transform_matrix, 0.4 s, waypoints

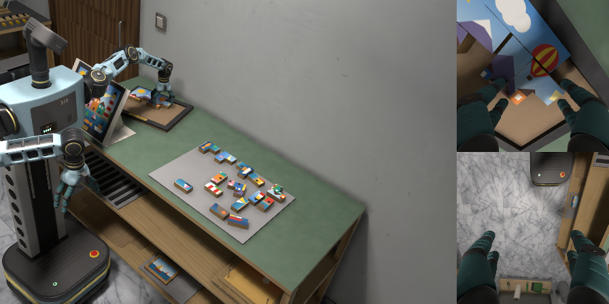R 461 -191 290, 0 0 -100, 0 100 0, 112, tips 19 -66 131, 19 66 131, -19 66 131, -19 -66 131. L -8 770 49, 0 0 -100, 57 83 0, 83, tips 19 50 131, 19 -50 131, -19 -49 131, -19 50 131. Base. Camera 1325 -835 1301, -38 71 -59, 82 56 15
right matrix: -1.000 0.000 -0.002 0.461 0.000 1.000 -0.001 -0.191 0.002 -0.001 -1.000 0.290; gripper: 0.112; thumb: 0.019 -0.066 0.131; index: 0.019 0.066 0.131; middle: -0.019 0.066 0.131; ring: -0.019 -0.066 0.131
left matrix: -0.825 0.565 -0.001 -0.008 0.565 0.825 -0.004 0.770 -0.001 -0.004 -1.000 0.049; gripper: 0.083; thumb: 0.019 0.050 0.131; index: 0.019 -0.050 0.131; middle: -0.019 -0.049 0.131; ring: -0.019 0.050 0.131
base: 0.000 0.000 0.000

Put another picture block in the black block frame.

right matrix: -1.000 0.000 -0.003 0.461 0.000 1.000 -0.002 -0.191 0.003 -0.002 -1.000 0.290
left matrix: -0.825 0.565 -0.001 -0.001 0.565 0.825 -0.004 0.767 -0.002 -0.004 -1.000 0.060; gripper: 0.085; thumb: 0.019 0.051 0.131; middle: -0.019 -0.050 0.131
